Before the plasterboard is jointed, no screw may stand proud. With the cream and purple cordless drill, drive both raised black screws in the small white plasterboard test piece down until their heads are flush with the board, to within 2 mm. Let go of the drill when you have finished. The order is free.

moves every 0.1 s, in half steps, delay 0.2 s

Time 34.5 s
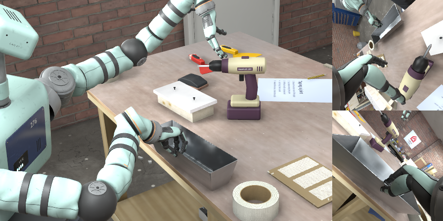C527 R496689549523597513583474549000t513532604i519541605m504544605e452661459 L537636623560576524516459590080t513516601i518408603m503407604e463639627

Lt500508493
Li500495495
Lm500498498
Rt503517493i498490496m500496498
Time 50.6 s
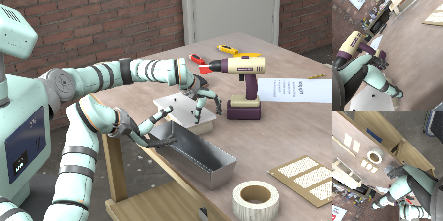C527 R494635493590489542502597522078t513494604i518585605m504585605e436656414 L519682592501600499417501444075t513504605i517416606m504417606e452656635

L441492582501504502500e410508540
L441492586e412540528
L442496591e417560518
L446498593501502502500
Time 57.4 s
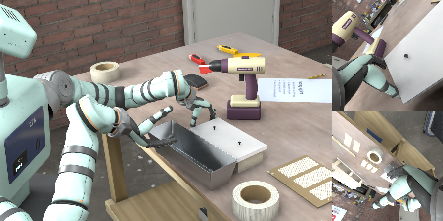C527 R494635493590489542502597522078t513494604i518585605m504585605e436656415 L517695598499600500420499440075t513504605i518417606m504417606e446681629

L492486506t500494501i500502501m500501500
L488470511t500506499i500493499m500494500
L488446511t500514497i500488498m500490500e506450525
L491424509t500513497i500490498e510408542
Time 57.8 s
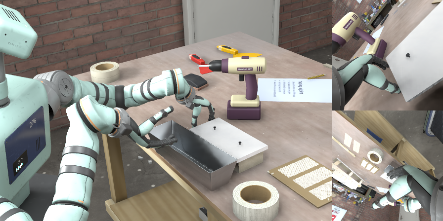C527 R495635493590489542501597522078t513494604i518585605m504585605e436656415 L516693599499600500420500440062t513496606i518423607m504420606e446681629

L493410505e516394536
L500406497498500497500t500504499e517398520
L524414485491496487500e523428501
L547424476487490478500e535474480
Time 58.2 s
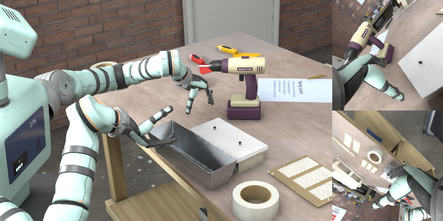C527 R494635493590489542501597522078t513494604i518585605m504585605e436656415 L515677601500600500420500440080t513509604i518411604m503411606e448663636

L559430475484488474500e544498466
L562430480483486476500e547502459
L562430487484480477500e549498455
L564430496486476480500
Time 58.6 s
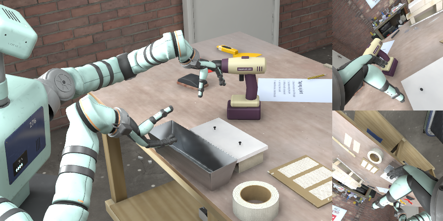C527 R494635493590489542501597522078t513494604i518585605m504585605e436656415 L527660596516598490426506433080t513511603i518411604m504410606e454653634

L563434509490472485500
L561440523494470492500
L554450535499468498500
L544462545505466504500
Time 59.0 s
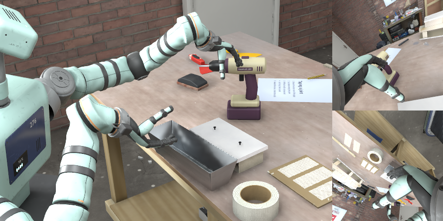C527 R494635493590489542502597522078t513494604i518585605m504585605e436656415 L542646597530594485441506420080t513511603i518411604m504410606e465649624

L532474551510468507500
L524482554513470511500
L516490557515470514500
L512496558518472514500
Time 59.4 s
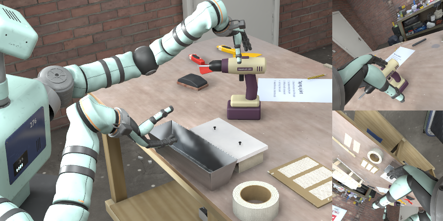C527 R494635493590489542501597522078t513494604i518585605m504585605e436656415 L552639608527596496462507408080t513511603i518411604m504410606e473641614

L511498556520476515500
L508502556520476515500
L501502543515482511500
L497500527511490509500
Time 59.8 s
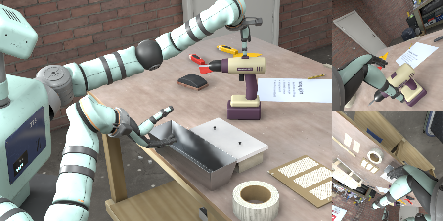C527 R494635493590489542501597522078t513494604i518585605m504585605e436656414 L555638622515598512480515403080t513511603i518411604m504410606e477634605

L497500512508494504500
hold
L494498499
hold
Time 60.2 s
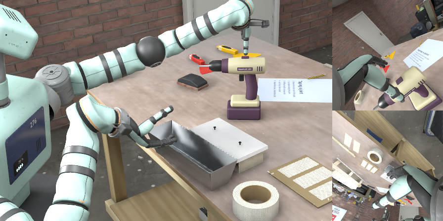C527 R494635493590489542501597522078t513494604i518585605m504585605e436656414 L556639627508598520487521403080t513511603i518411604m504410606e479629599

hold
hold
L492498496
L490498497
hold
